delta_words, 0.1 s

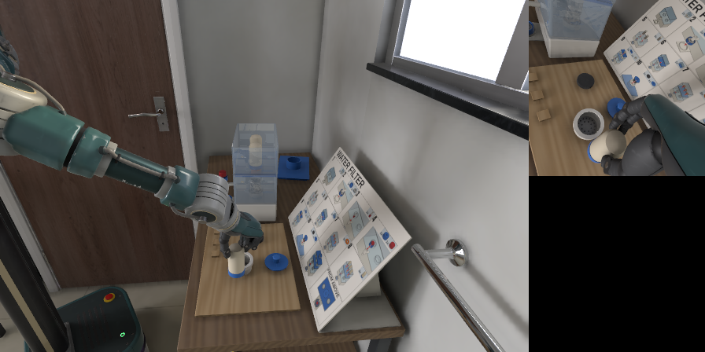R -67 496 532, -17 98 3, 74 11 66, 33, tips 15 23 124, 24 71 125, 6 72 125, -10 41 58, -21 40 52. Base. Camera 628, 0 49 87, 100 0 0

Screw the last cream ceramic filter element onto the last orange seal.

R right 5 up 51 away 41 tipaway 0 close 14t501516497i499492498m500492498r499501498l500500499 B500500500
